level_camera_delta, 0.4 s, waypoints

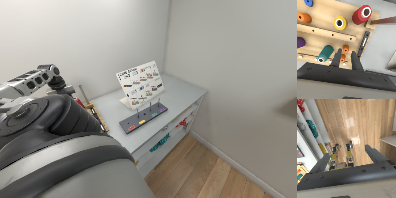R 352 162 15, 0 100 0, 65 0 -76, 110. L -477 397 457, 0 100 0, 78 0 63, 30. Base. Head 49 38. Camera 554, 0 62 79, 100 0 0

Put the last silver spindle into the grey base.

R500500500 L463502499500500501500 B500500500
